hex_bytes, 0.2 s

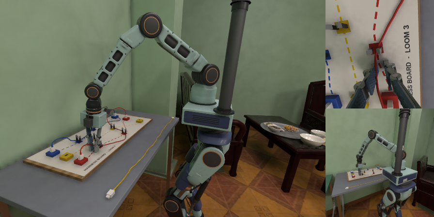R -314 420 703, -10 99 3, 97 10 -20, 21. Base. Camera 456, 1 29 96, 100 -4 0

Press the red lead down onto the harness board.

8037F06D77F47F880BCEE800800800
